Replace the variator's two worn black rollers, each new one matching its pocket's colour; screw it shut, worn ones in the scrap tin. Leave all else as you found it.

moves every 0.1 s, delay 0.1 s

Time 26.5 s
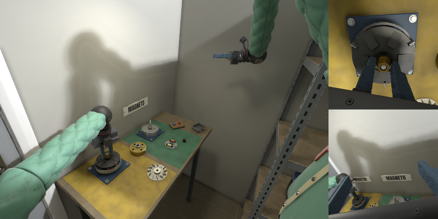C527 R570528474402507516517514598110e580437386 L436638394500600500577500563025e429576267

hold
L501498500500500500475
hold
hold
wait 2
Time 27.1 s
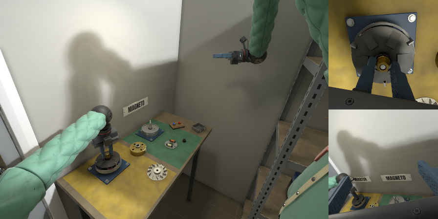C527 R570528474402507516517514598110e580437386 L436638394500600500578500563025e429576267

hold
hold
hold
L502498500500491500500
L502498500500474500500
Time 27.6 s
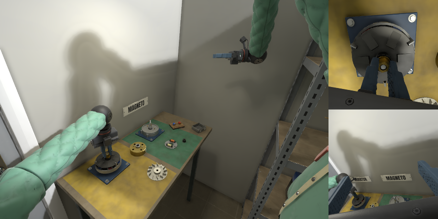C527 R570528474402507516517514598110e580437386 L436638394500600500577500564016e429576267

L502498500500458500500
L502498500500448500500
L502498500500444500500
L502498500500442500500e504510506
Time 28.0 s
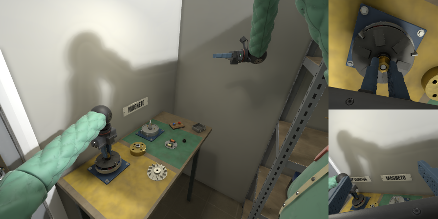C527 R570528474402507516517514598110e580437386 L436638394500600500536500593016e430579267

L502498500500442500500
L502498500500443500500
L502498500500442500500
L502498500500441500500e504512507
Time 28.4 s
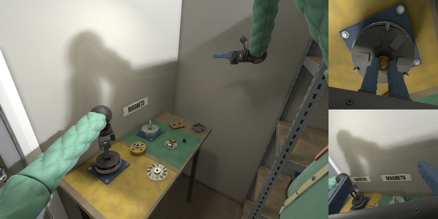C527 R570528474402507516517514598110e580437386 L436637394500600500456500590016e431583267

L502498500500441500500
L502498500500442500500
L502498499500443500500
L502498499500443500500e506513507
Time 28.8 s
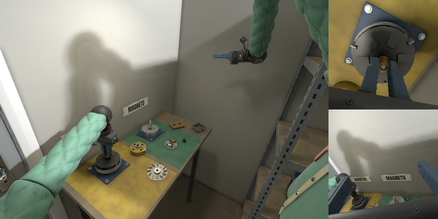C527 R570528474402507516517514598110e580437386 L436637394500600500404500526016e432588267

L502498499500442500500
L502498500500442500500
L502498500500442500500e507515508
L502498500500442500500
